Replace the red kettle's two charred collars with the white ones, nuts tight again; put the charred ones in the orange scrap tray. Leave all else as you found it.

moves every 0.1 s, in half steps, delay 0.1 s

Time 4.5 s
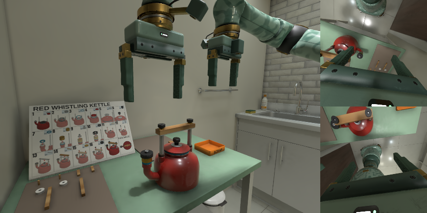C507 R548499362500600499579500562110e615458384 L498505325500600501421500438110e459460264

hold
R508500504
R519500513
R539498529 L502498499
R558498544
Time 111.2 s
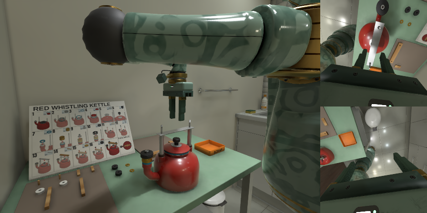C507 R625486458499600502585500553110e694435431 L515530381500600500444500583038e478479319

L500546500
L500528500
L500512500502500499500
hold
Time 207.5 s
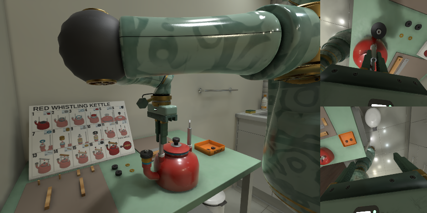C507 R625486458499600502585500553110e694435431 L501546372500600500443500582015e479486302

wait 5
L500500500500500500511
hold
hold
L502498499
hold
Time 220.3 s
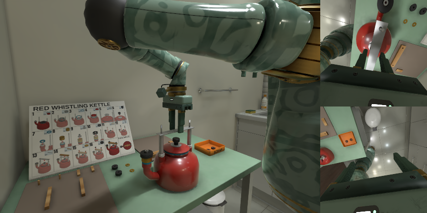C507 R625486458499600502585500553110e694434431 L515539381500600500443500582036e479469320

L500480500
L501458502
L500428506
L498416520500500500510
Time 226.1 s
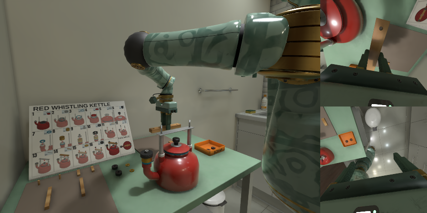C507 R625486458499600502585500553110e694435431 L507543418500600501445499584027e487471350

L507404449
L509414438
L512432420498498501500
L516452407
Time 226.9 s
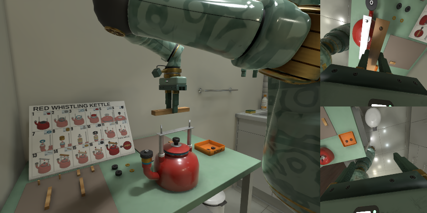C507 R625486458499600502585500553110e694435431 L512524387500600501444499583027e481462322

L502518487
L501508496
hold
hold
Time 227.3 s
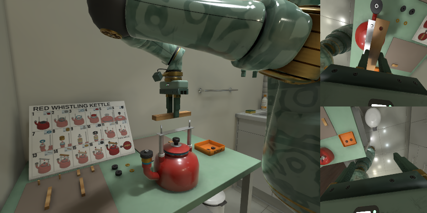C507 R625486458499600502585500553110e694435431 L512526385500600500443500582027e480464320

hold
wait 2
L506500494
L510504486
L515508481
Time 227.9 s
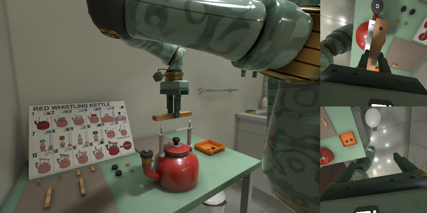C507 R625486458499600502585500553110e694435431 L513527384500600500443500582027e480464320

L514512479
L510512486
L504512494
L502510499
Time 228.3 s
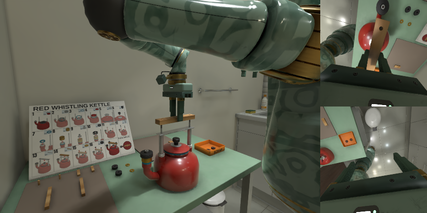C507 R625486458499600502585500553110e694435431 L515529381500600500443500582027e480466318

L500508500
L500504500
hold
hold
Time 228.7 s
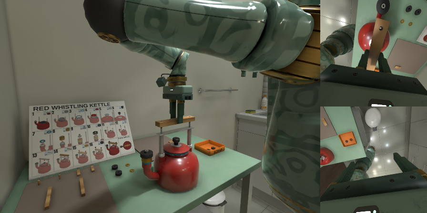C507 R625486458499600502585500553110e694435431 L515531381500600500443500582027e480466319

L500516500e501498502
L500532500
L500534500
L502526499
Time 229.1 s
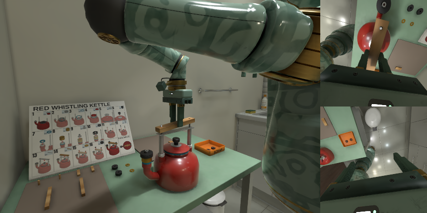C507 R625485458499600502585500553110e694435431 L515535381500600500443500582028e480467319

L502516499
hold
hold
L499502498501500497511
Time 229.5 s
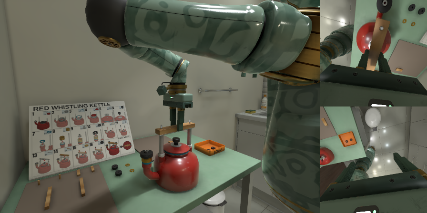C507 R625486458499600502585500553110e694435431 L515537381499600499443500582027e480468320

hold
hold
hold
hold
hold
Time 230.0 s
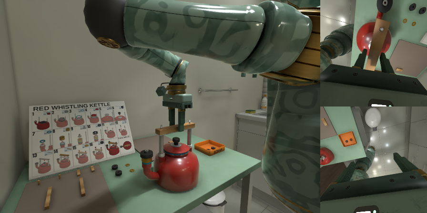C507 R625486458499600502585500553110e694435431 L515538381500600500443500582038e479468319

L500482500
L500462500
L496438501500504500500
L484424503500510500496
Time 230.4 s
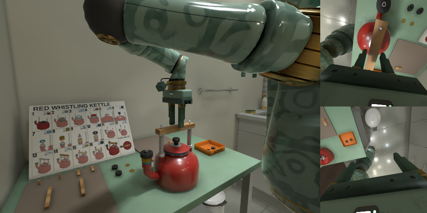C507 R625486458499600502585500553110e694435431 L515532381500600500444500583038e480467319

L452442509500530500500
L420472518500548500500
L402498521500560500500
L400514522500564500500
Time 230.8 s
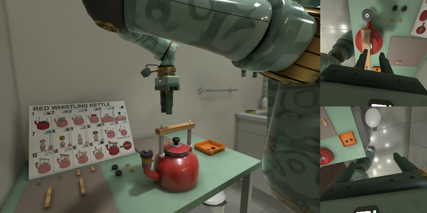C507 R625486458499600502585500553110e694435431 L500523385501600500472500596034e481463315

L406534520501568502500e499504509
L416554519501570502497e497508511
L433576513503570501500
L449592510503568501500
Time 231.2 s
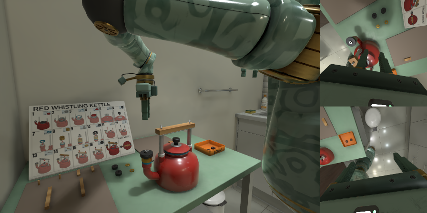C507 R625486458499600502585500553110e694435431 L483533388501600499521500598031e480465317

L460598507503564501500
L466602507501562502500
L468604506501562502500
L468602506503560501500
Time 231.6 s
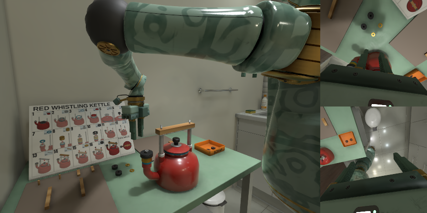C507 R625486458499600502585500553110e694435431 L475554390500600499562501578031e479474323

L472600505503554501500
L478594503503544501500
L488574502503528501500
L494552502503514501500
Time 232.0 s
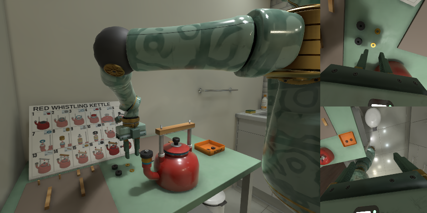C507 R625486458499600502585500553110e694435431 L470572391500600499583500556031e479483328

L500526500
hold
hold
hold
